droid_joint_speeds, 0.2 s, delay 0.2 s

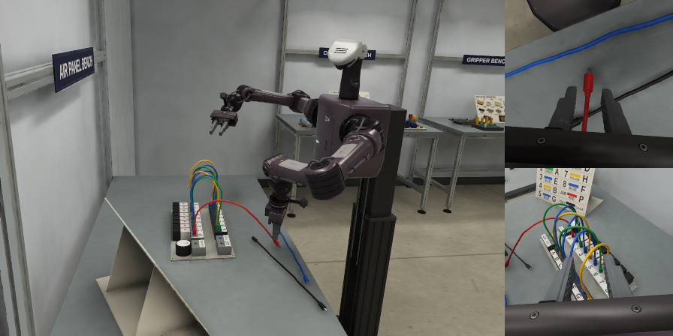R joints 108 95 -99 108 -46 41 -115, 498 -309 346, 44 76 -47, 87 -50 0, 33. L joints 72 46 -95 125 -72 -16 140, 317 97 59, -4 -17 -98, 42 89 -17, 29. Torso joints 771. Base. Camera 705 1451 742, -20 -93 -30, -98 19 5

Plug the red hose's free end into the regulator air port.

[0.00, 0.00, 0.00, 0.00, 0.00, 0.00, 0.00, 0.70, -0.10, -0.05, -0.05, -0.11, 0.10, -0.09, -0.09, 0.74, 0.000, 0.000, 0.000, 0.00]
